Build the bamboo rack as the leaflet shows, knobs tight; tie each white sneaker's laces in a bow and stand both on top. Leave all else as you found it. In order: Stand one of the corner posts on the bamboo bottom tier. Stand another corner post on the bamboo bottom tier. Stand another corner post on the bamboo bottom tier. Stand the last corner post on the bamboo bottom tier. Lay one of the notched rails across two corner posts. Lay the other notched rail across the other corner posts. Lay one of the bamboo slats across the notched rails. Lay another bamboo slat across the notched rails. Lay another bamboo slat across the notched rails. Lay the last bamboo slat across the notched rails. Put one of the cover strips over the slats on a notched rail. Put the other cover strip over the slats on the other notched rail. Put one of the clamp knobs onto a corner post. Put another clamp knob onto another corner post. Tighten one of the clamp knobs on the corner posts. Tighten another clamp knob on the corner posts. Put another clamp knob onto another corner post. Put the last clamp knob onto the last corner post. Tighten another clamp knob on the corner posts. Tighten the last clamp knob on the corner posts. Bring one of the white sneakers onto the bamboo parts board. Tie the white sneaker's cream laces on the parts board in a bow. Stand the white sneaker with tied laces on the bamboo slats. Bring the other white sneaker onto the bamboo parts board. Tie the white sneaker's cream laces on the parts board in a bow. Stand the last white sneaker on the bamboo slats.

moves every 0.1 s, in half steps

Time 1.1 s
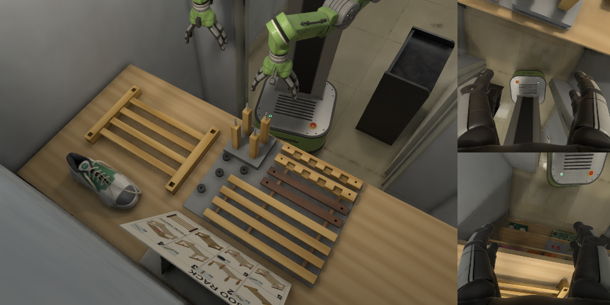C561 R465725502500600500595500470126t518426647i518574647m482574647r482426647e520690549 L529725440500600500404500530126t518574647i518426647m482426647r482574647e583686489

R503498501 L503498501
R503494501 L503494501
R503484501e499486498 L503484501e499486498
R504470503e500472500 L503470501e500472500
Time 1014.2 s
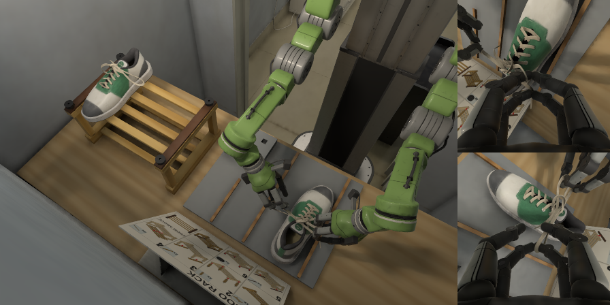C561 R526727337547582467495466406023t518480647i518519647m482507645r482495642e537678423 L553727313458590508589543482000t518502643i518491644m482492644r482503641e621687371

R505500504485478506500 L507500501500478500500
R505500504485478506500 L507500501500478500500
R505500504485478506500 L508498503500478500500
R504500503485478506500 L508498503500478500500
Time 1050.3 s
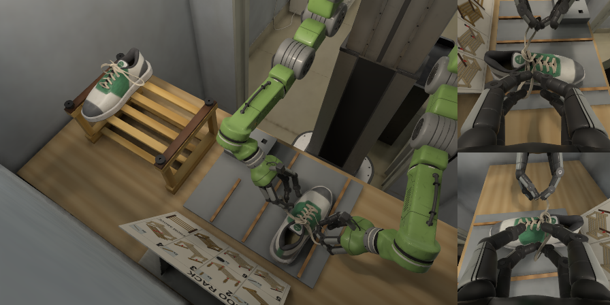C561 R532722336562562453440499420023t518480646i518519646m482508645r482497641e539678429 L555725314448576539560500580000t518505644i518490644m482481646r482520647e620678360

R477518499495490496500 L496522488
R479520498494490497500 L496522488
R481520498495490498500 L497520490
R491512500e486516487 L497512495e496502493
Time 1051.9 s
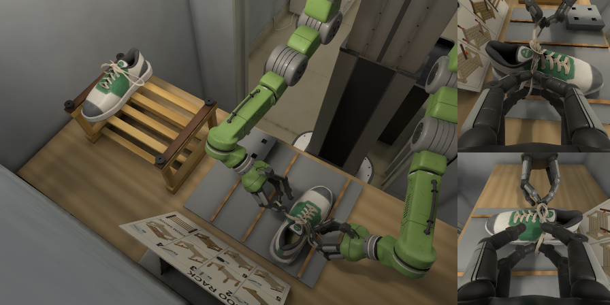C561 R528726335567558455446497416023t518480646i518519646m482508645r482497641e533680424 L552734313434565537549501587000t518505644i518490644m482481646r482520647e623683361

L497514508508488516500
L498514510507488514500
L498514510507488514500
L499510507506490511500
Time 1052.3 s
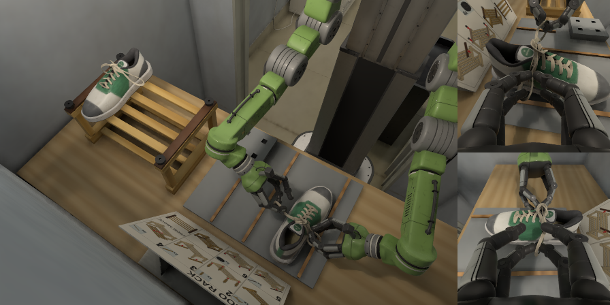C561 R527726335568558455446497416023t518480646i518519646m482508645r482497641e533680424 L552737314425557535542500591000t518505644i518490644m482481646r482520647e625687364

L500504504503494505500
L501500502
hold
hold
L504494503497496490500
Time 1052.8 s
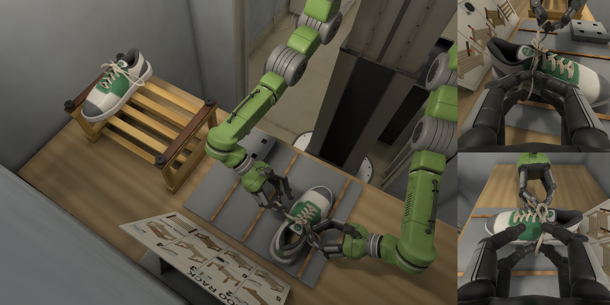C561 R527726335568558455446497416023t518480646i518519646m482508645r482497641e533680424 L551737314423554533540500592000t518505644i518490644m482481646r482520647e626687365

L506490503494494483500
L506486503492492480500
L506486503493492477500
L506486503493492477500
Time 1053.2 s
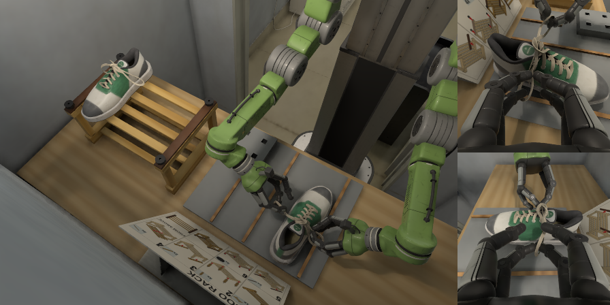C561 R528726335568558455446497416023t518480646i518519646m482508645r482497641e533680424 L553736315430566526535500594000t518505644i518490644m482481646r482520647e626686369

L506488503493492477500
L505488502493492477500
L507488501493492479500
L506488503493494479500
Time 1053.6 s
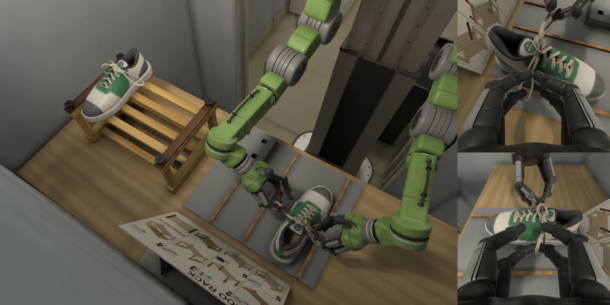C561 R527726335568558455446497416023t518480646i518519646m482508645r482497641e533680424 L554734314440578518529499596000t518505644i518490644m482481646r482520647e625684373

L506488503493492477500
L505488504493492477500
L503488505493492479500
L499492507495492482500
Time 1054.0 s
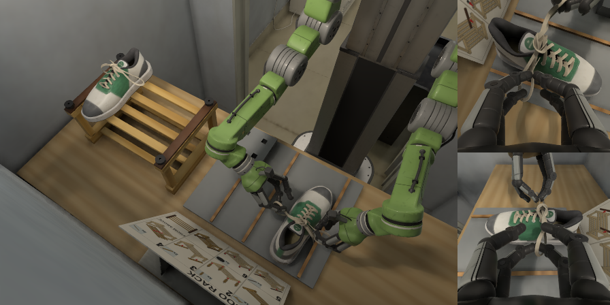C561 R527726335568558455446497416023t518480646i518519646m482508645r482497641e533680424 L555732315453588511523500597000t518505644i518490644m482481646r482520647e624682374

L494496510497494486500
L491496509497496490500
L490498507
L490500507
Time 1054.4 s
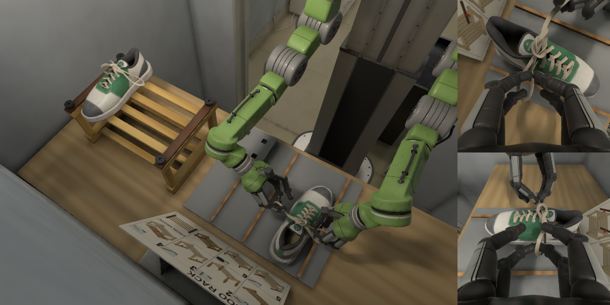C561 R527726335568558455446497416023t518480646i518519646m482508645r482497641e533680424 L554732316460591508520501598000t518505644i518490644m482481646r482520647e622681375

L493500508
L497500506
L499498503500500500500
hold
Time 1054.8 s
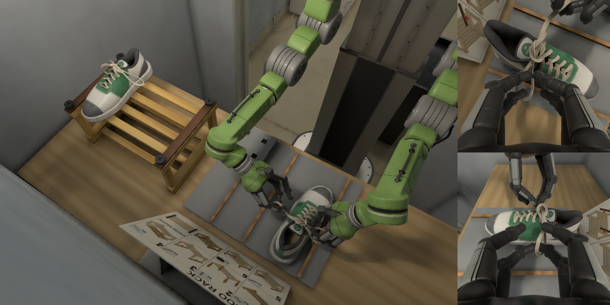C561 R527726335568558455446497416023t518480646i518519646m482508645r482497641e533680424 L553732317460591508520501598000t518505644i518490644m482481646r482520647e622681375

hold
hold
L499498503501500502500
L497498504502500504500
L497496504501500506500
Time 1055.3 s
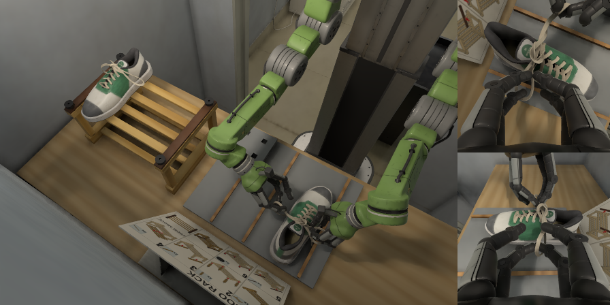C561 R527726335568558455446497416023t518480646i518519646m482508645r482497641e533680424 L552731317459591509520500598000t518505644i518490644m482481646r482520647e622681375

L497494504501500511500
L497494504502500512500
L497494504502500512500
hold
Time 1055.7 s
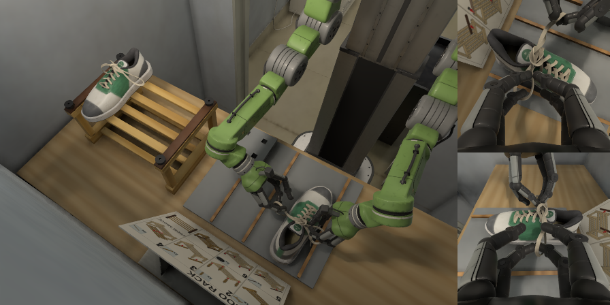C561 R527726335568558455446497416023t518480646i518519646m482508645r482497641e533680424 L551730318452587510520500598000t518505644i518490644m482481646r482520647e624682376

hold
hold
R504492491506494511500 L504500498
R509486482512488519500 L507502496500502500500
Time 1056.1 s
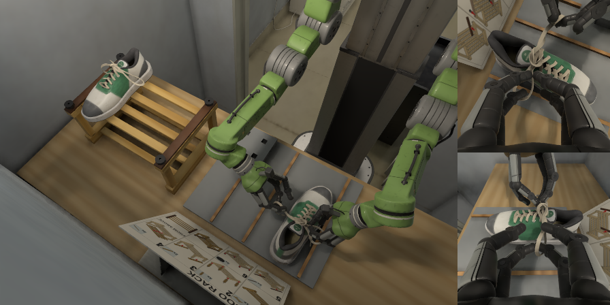C561 R528726335567561457448497415023t518480646i518519646m482508645r482497641e533679423 L551730318451587510520500598000t518505644i518490644m482481646r482520647e624682376

R511482474514484522500 L511502494
R512484476515484521500 L512502496500504500500
R512484476513484520500 L510502497501504502500
R513488477510484520500 L509502495501504502500
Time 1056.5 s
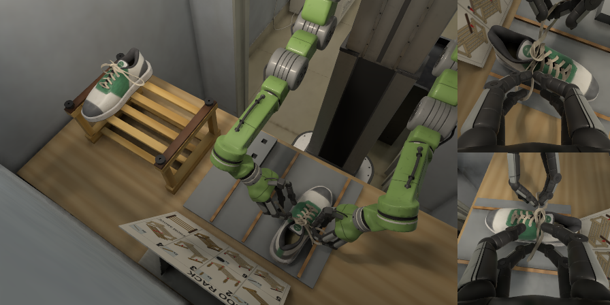C561 R530723329561574471458499409023t518480646i518519646m482508645r482497641e532673413 L553731316451586511523500597000t518505644i518490644m482481646r482520647e624682375

R516494478507484519500 L509500495500506504500
R515496477506484517500 L509498495501508506500
R518500477506486515500 L509500495502508508500
R516498478503486514500 L508500494502508508500
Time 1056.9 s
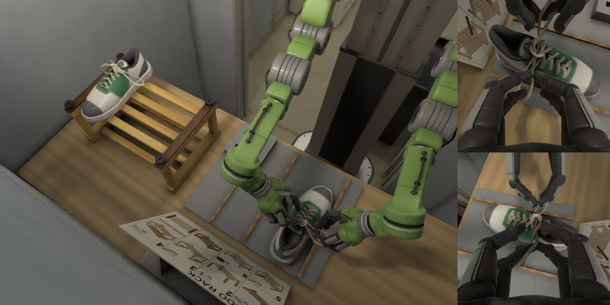C561 R532723325555581482468500405023t518480646i518519646m482508645r482497641e532669405 L554731315449585514527500596000t518505644i518490644m482481646r482520647e624682374

R511500487503492510500 L505498497501506506500
hold
hold
hold
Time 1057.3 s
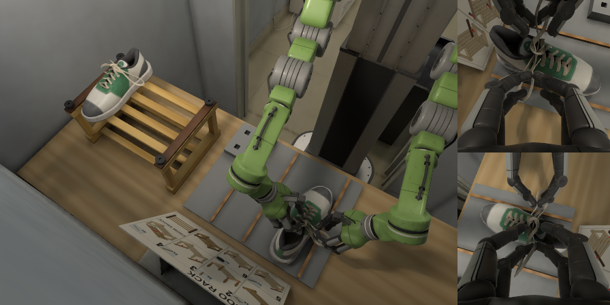C561 R534723322551585486473500404023t518480646i518519646m482508645r482497641e533668402 L555731314446583516530501595000t518505644i518490644m482481646r482520647e625682373

hold
hold
Ri500499500
Rt500507500i500495500
hold
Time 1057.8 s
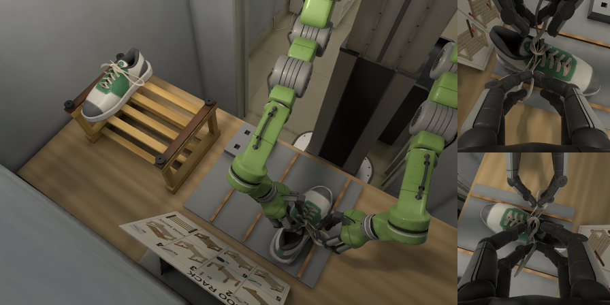C561 R534723322551585486472500404020t518482646i518518646m482508645r482497641e533668402 L555731314446583516530501595000t518505644i518490644m482481646r482520647e625682373

hold
hold
hold
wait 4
R502506499
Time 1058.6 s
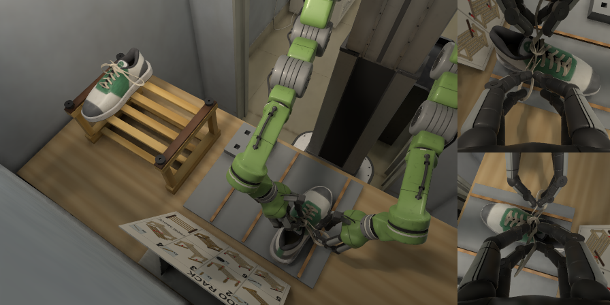C561 R534723322551585486472500404011t518487646i518514646m482508645r482497641e533668402 L555731314446583516530501595000t518505644i518490644m482481646r482520647e625682373

R504512498
R505516497
R505516497
R504516498
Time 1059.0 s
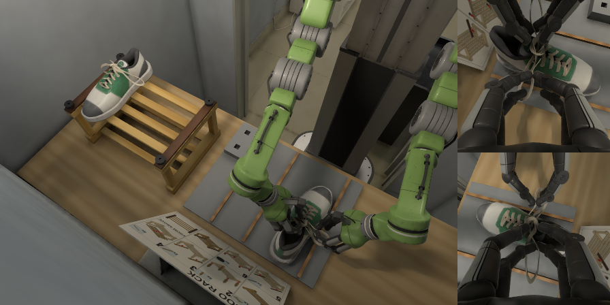C561 R534726321551585486473500404011t518487646i518514646m482508645r482497641e533669401 L555731314446583516530501595000t518505644i518490644m482481646r482520647e625682373

R504514500
R503508501
hold
hold
hold
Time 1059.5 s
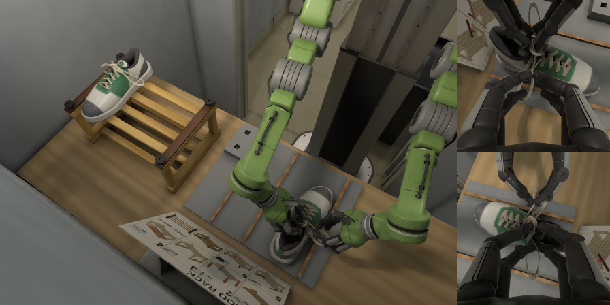C561 R534727321551585485472500404011t518487646i518514646m482507644r482496642e533670401 L555731315446583516530501595000t518505644i518490644m482481646r482520647e625682373

hold
Rt500515494i500485494
Rt500517493i500483493
Ri500485492
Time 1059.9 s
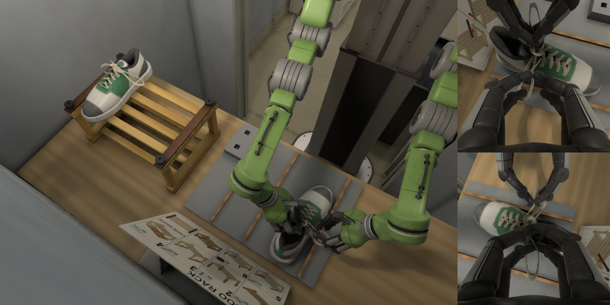C561 R534727321551585485472500404000t518497643i518508643m482507644r482496642e533670401 L555731315446583516530501595000t518505644i518490644m482481646r482520647e625682373

hold
hold
Ri500488494
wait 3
R504500503
R505496504
R505490504
R504486503
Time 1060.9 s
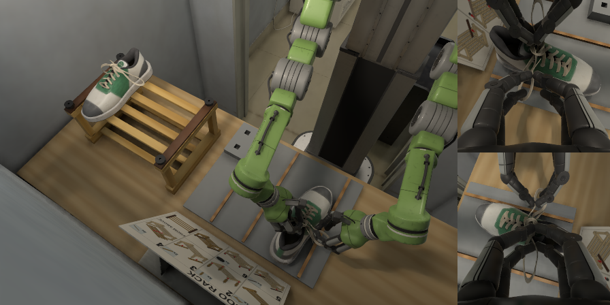C561 R535726321551585485472500404000t518497643i518508643m482507645r482496642e533669401 L555731314446583516530501595000t518505644i518490644m482481646r482520647e625682373

R502484504
R502486504 L501498502
hold
hold
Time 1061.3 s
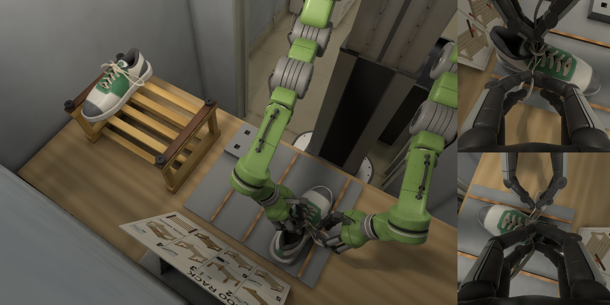C561 R535724321551585485472500404000t518497643i518508643m482507645r482496642e534668401 L555731314446583516530501595000t518505644i518490644m482481646r482520647e625682373

hold
R499498503
hold
hold
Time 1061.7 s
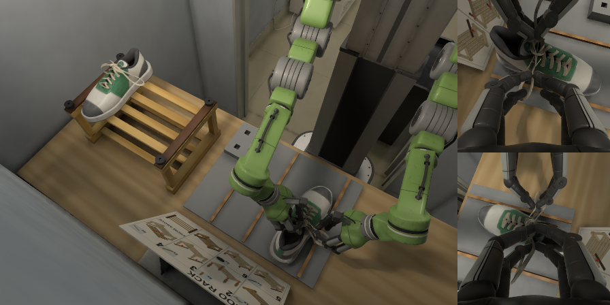C561 R535724321551585486472500404000t518497643i518508643m482507645r482496642e533668401 L555731314446583516530501595000t518505644i518490644m482481646r482520647e625682373

hold
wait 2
Rt500492503i500507503
Ri500509503
Rt500493503i500508503
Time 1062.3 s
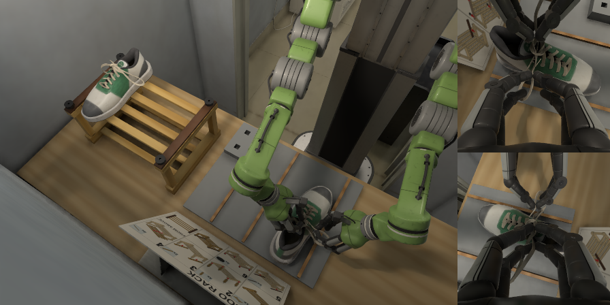C561 R535724321551585486472500404000t518494644i518510644m482507645r482496642e533668401 L555731314446583516530501595000t518505644i518490644m482481646r482520647e625682373

hold
hold
hold
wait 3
R503500505504512503500
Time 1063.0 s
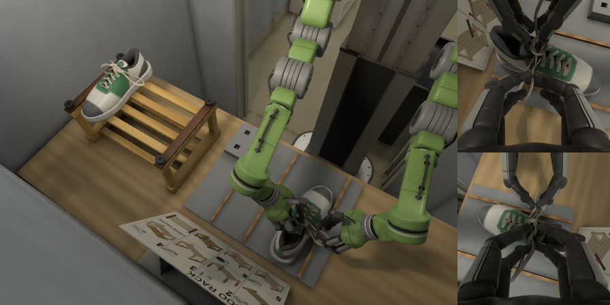C561 R535724321551585485472500404011t518489647i518516647m482507645r482496642e533668401 L555731314446583516530501595000t518505644i518490644m482481646r482520647e625682373

R505500506509526504500
R506500508514532506500
R505500509514532506500
R506502508513532504500
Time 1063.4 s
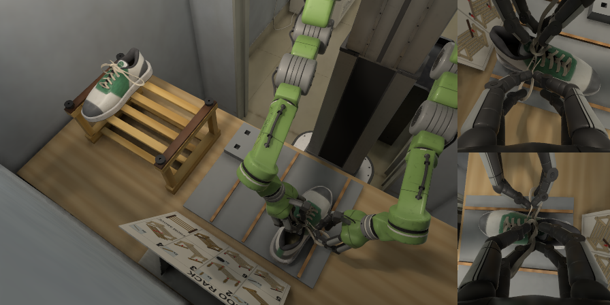C561 R536725322544588483450508413011t518489647i518516647m482507645r482496642e536669405 L555731314446583516530501595000t518505644i518490644m482481646r482520647e625682373

R505504506512528505500
R502510504506518503500
R500514504
R502516504500502500500
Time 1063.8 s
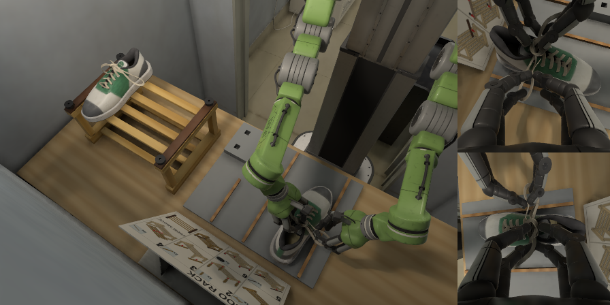C561 R536727323540590482441510420011t518489647i518516647m482507645r482496642e538670407 L555731314446583516530501595000t518505644i518490644m482481646r482520647e625682373

R501514502
R501508502
hold
hold
hold
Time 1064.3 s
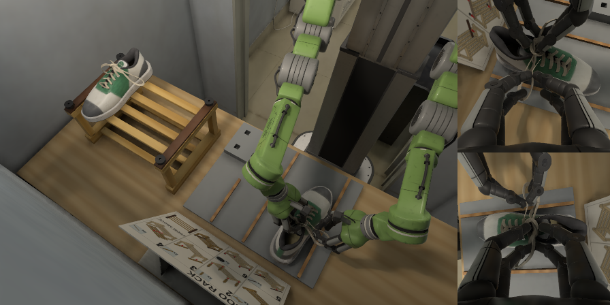C561 R536728323540590482441510420011t518488646i518516647m482507645r482496642e538670406 L555731314446583516530501595000t518505644i518490644m482481646r482520647e625682373

Rt500516493i500483493
hold
R501504502i500484492
Ri500485493
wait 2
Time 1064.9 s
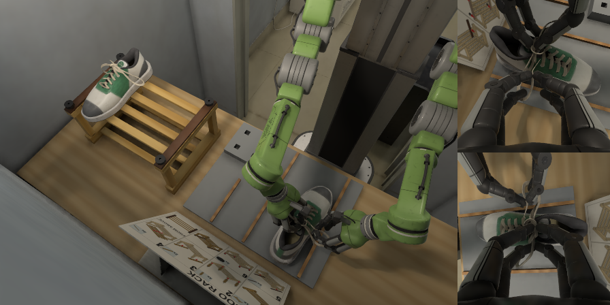C561 R536729323540590482441510420000t518495644i518511645m482507645r482496642e538670407 L555731314446583516530501595000t518505644i518490644m482481646r482520647e625682373

hold
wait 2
R501496502496498493500 L500500500503502505500
R501492502492498484500 L501502497504504512500
R501488502487498480500 L503502496506504515500
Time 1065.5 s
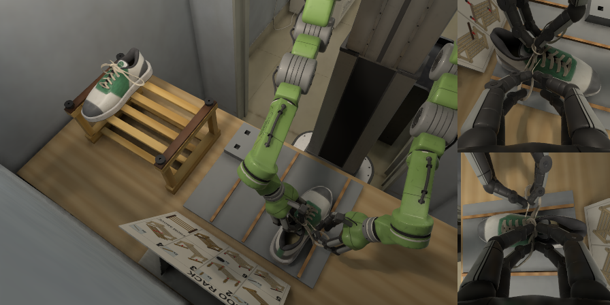C561 R536728323545587480442511419000t518495644i518511645m482507645r482496642e537671407 L555731314443580518531500595000t518505644i518490644m482481646r482520647e625682372

R499488503487498480500 L501500497506502515500
R499488503486498482500 L501498497504502516500
R499488503489498483500 L502500499503504514500
R499492503492498488500 L502500499503502510500
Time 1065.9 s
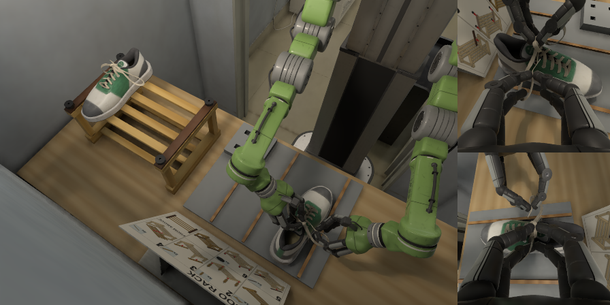C561 R536725323557577472445511417000t518495644i518511645m482507645r482496642e535672409 L555731313435572523533500594000t518505644i518490644m482481646r482520647e626683370

hold
hold
hold
hold
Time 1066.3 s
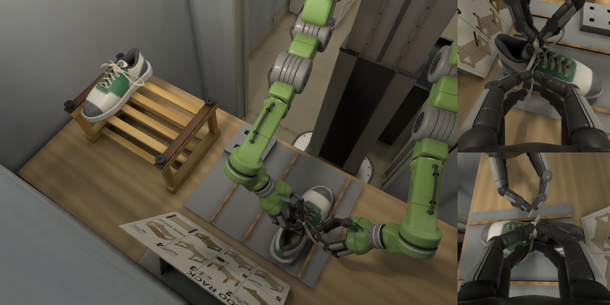C561 R536725322558577472445511417000t518495644i518510645m482507645r482496642e534672409 L555731313434572523533500594000t518505644i518490644m482481646r482520647e626684370

hold
R502502504498498496500 L498502501502504504500
R502506504495498494500 L497504499503508510500
R501510502494498492500 L497506495505510513500
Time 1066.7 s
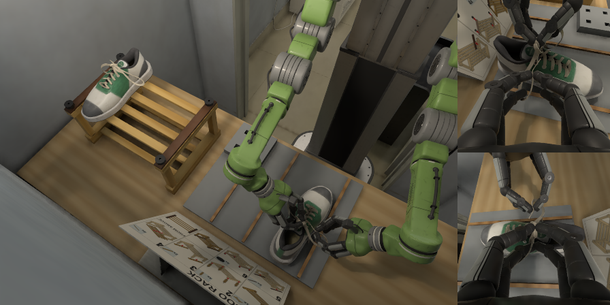C561 R536726323560574471446510416000t518495644i518510645m482507645r482496642e534673410 L554732313432568527537500593000t518505644i518490644m482481646r482520647e626684368

R501510502492496493500 L497504495505510513500
hold
hold
L501500502501500502500
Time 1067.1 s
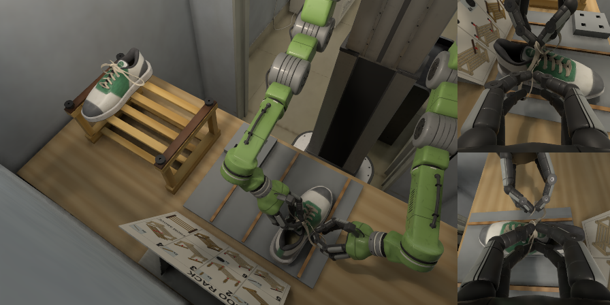C561 R536727323562572469448509415000t518496644i518510644m482506644r482495642e533674410 L554732312430564530540500592000t518505644i518490644m482481646r482520647e625684365

hold
hold
hold
R503502501497494506500 L500498500499502498500
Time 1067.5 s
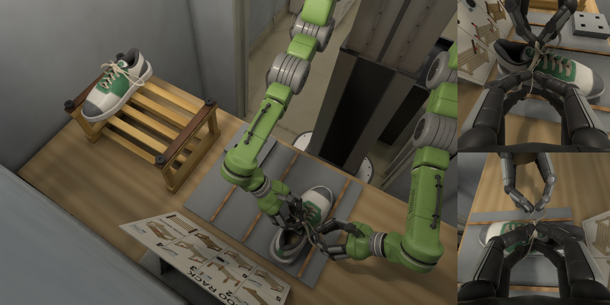C561 R536727323562572469448509415000t518496644i518510644m482506644r482495642e533674410 L554733312430564531540500592000t518505644i518490644m482481646r482520647e625684365

R502502499492486511500 L499498498499504498500
R501500497489482514500 L499496498499506498500
R501498497489482517500 L499498498499506498500
R501496497489484517500 L499498498499506498500
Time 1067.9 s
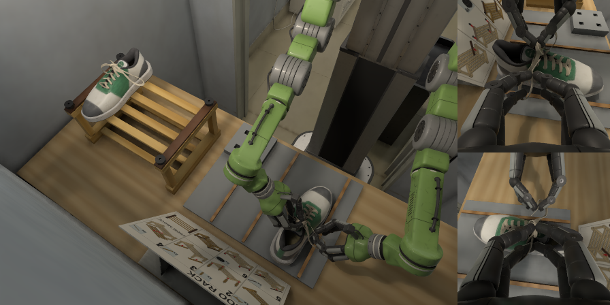C561 R536727322557577471459497409000t518496644i518510644m482506644r482495642e534674409 L553732311432565533544500590000t518505644i518490644m482481646r482520647e624683363

R501496497488484515500 L499498498499506498500
R502496499487482514500 L497498499499508498500
R500496500487482514500 L497498499498508496500
R500498500487482514500 L499496498498506496500
